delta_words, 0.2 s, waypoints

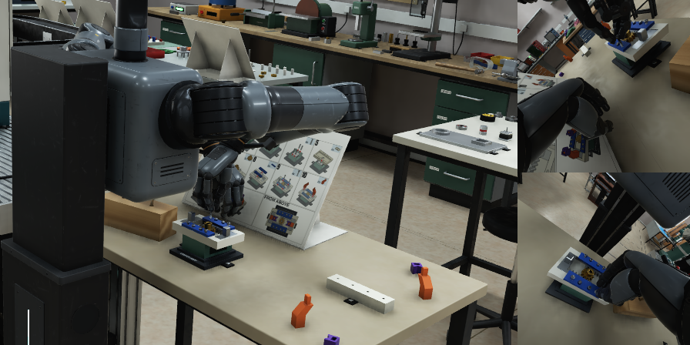R -57 624 1750, 0 100 0, -74 0 -67, 1, tips 17 39 124, 24 56 125, 6 56 125, -13 41 61. L -38 692 1905, 1 100 0, -66 0 75, 19, tips 17 -29 123, 25 -64 125, 6 -64 125, -13 -41 67. Base. Camera 734, 2 29 96, 100 -8 0

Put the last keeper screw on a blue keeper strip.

R down 3 close 1t500502499i500500500m500498499r500500500 L right 0 open 1t500500500i500499500m500500500r500500500 B500500500
